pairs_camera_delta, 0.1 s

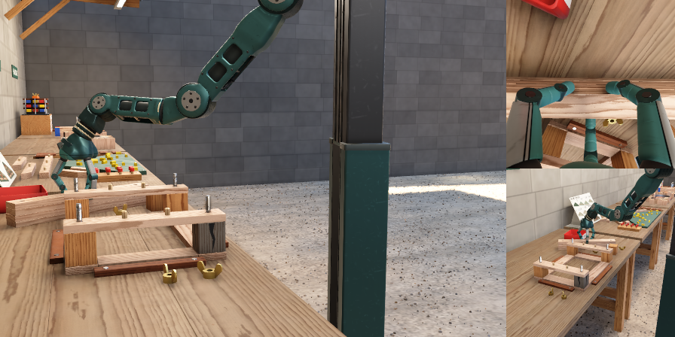R -473 65 1462, 0 99 12, 95 -4 32, 63, tips 0 -37 151, 31 18 151, -40 23 152. Base. Camera 306, 0 -99 -13

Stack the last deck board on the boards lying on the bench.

position x=+0 y=-6 z=-1 rotation rx=+0.1 ry=+0.0 rz=+0.1 grip=+25 thumb thumb_x=+0 thumb_y=-17 thumb_z=+1 index index_x=+16 index_y=+9 index_z=+1 middle middle_x=-5 middle_y=+3 middle_z=+0 | base forward=+0 left=+0 turn_left=+0.0
